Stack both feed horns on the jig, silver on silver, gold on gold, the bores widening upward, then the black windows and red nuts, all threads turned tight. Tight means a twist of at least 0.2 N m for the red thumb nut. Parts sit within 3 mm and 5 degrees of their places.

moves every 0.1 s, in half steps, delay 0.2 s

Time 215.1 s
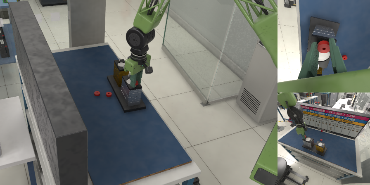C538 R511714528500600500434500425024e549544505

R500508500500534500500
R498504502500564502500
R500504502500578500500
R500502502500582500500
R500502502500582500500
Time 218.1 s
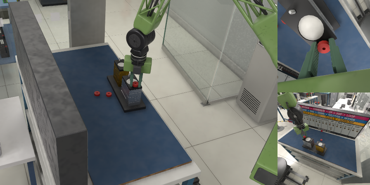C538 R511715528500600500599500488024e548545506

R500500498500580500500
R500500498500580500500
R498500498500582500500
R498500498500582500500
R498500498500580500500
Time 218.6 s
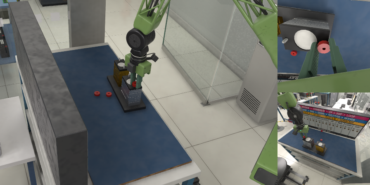C538 R511715528500600500564500423024e548545506

R498500500500580500500
R498500500500582500500
R498500500500582500500
R498500500500576500510
R498500500500546500500
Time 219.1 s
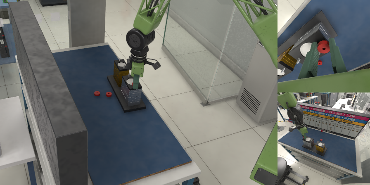C538 R511715528500600500493500400024e548545506

R498500500500516500500
hold
R500500500500496500500
R502500500500466500500
R502500500500436500500
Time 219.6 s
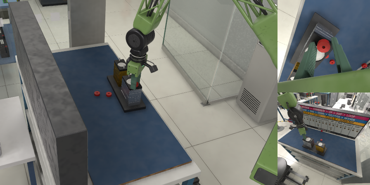C538 R510715528500600500466500406034e548545506

R500498500500422500500
R500498500500420500500
R500500500500420500500
R500500500500420500500
R500500500500420500500
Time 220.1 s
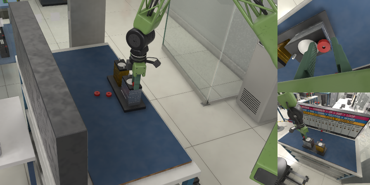C538 R511715528500600500520500402034e548545506

R502500500500422500500
R500500500500422500500
R500500500500420500500
R500500500500420500500
R500500500500420500500
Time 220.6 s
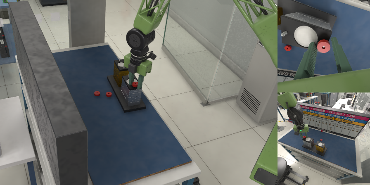C538 R511715528500600500586500449034e548545506

R500500500500420500500
R500500500500420500500
R500500500500420500500
R500500500500420500500
R500500500500420500500
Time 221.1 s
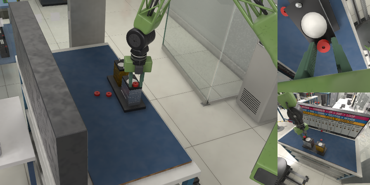C538 R511715528500600500599500515034e548545506

R500500500500420500500
R500500500500422500500
R500500500500422500500
R500500500502420500500
R500500500502420500500
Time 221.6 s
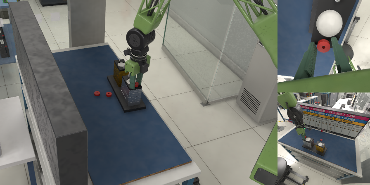C538 R511715528500600500556500583034e548545506

R500500500500420500500
R500500500500420500500
R500500500500420500500
R500500500500420500500
R500500500500420500500
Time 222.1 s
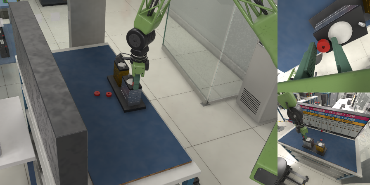C538 R511715528500600500483500599034e548545506

R500500500500420500500
R500500500500420500500
R500500500500422500500
R500500500502422500500
R500500500502420500500
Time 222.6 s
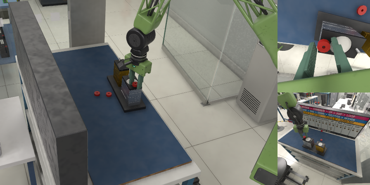C538 R511715528500600500420500560034e548545506

R500500500500420500500
R500500500500420500500
R500500500500420500500
R500500500500420500500
R500500500500420500500
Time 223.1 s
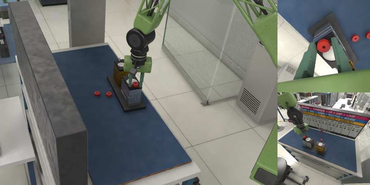C538 R511715528500600500401500488034e548545506

R500500500500420500500
R500500500500426500500
R500500500500454500500
hold
hold
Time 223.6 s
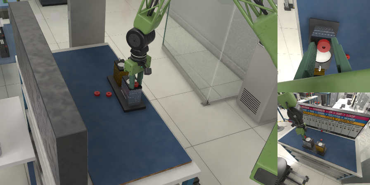C538 R511715528500600500432500426034e548545506

R500500500500500500466
hold
hold
hold
hold
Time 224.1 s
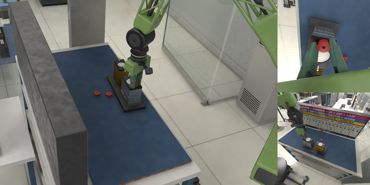C538 R511715528500600500434500424027e548545506

hold
R500500500500534500500
R500500500500568500500
R500500500500580500500
R500500500500580500500
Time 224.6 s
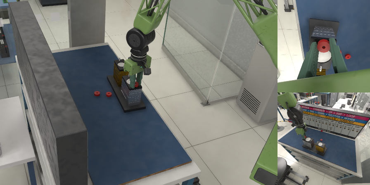C538 R511715528500600500422500437026e548545506

R500500500500580500500
R500500500500580500500
R500500500500580500500
R500500500500580500500
R500500500500580500500
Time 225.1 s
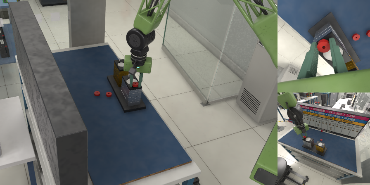C538 R510715528500600500400500508026e548545506

R500500500500580500500
R500500500500580500500
R500500500500580500500
R500500500500580500500
R500500500500580500500
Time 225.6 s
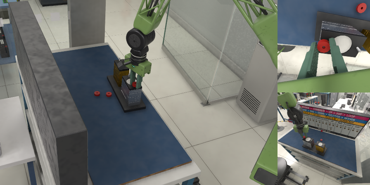C538 R510715528500600500433500574026e548545505

R500500500500580500500
R500500500500580500500
R500500500500580500500
R500500500500578500500
R500500500500578500500
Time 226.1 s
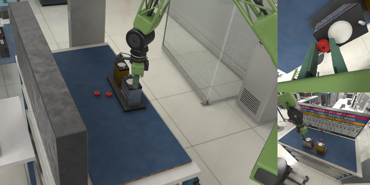C538 R511715528500600500503500600026e548545505

R500500500500580502500
R500500500500580502500
R500500500498580500500
R500500500498580500500
R500500500500580500500
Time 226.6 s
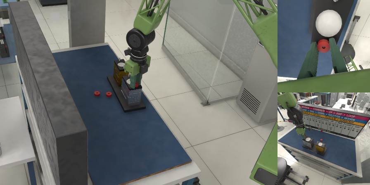C538 R510715528500600500570500571026e548545505

R500500500500580500500
R500500500500580500500
R500500500500580500500
R500500500500580500500
R500500500500580500500
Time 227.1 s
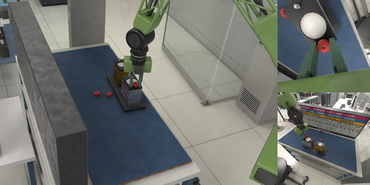C538 R511715528500600500600500503026e548545506

R500500500500580500500
R500500500500580500500
R500500500500580500500
R500500500500580500500
R500500500500580500500
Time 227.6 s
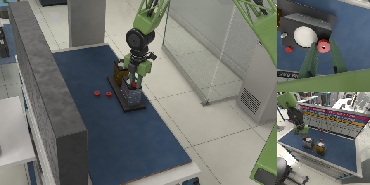C538 R511715528500600500574500433026e548545506

R500500500500580500500
R500500500500580500500
R500500500500580500500
R500500500500580500500
R500500500500574500510
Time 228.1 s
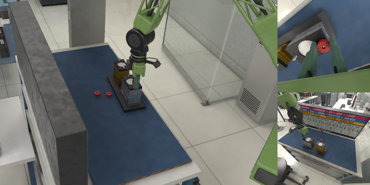C538 R511715528500600500508500400026e548545506

R500500500500546500508
hold
hold
R500500500500494500500
R500500500500466500500
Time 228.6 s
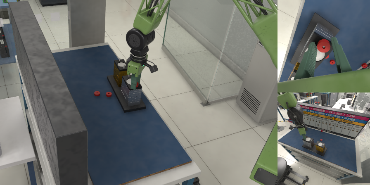C538 R511715528500600500465500406034e548545506

R500500500500436500500
R500500500500422500500
R500500500500420500500
R500500500500420500500
R500500500500420500500
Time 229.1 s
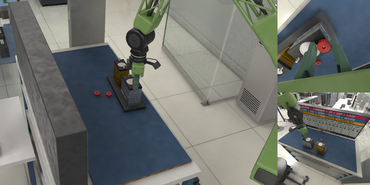C538 R511715528500600500512500401034e548545506

R500500500500420500500
R500500500500422500500
R500500500500422500500
R500500500500420500500
R500500500500420500500
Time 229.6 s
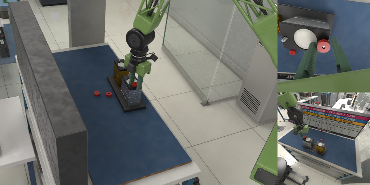C538 R511715528500600500572500431034e548545506

R500500500500420500500
R500500500500420500500
R500500500500420500500
R500500500500420500500
R500500500500420500500
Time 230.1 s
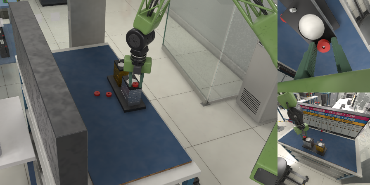C538 R511715528500600500600500507034e548545506

R500500500500420500500
R500500500500422500500
R500500500500422500500
R502500500500420500500
R502500500500420500500
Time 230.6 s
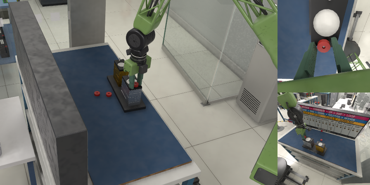C538 R510715528500600500573500568034e548545506

R500500500500420500500
R498500500500420500500
R500500500500420500500
R500500500500420500500
R500500500500420500500
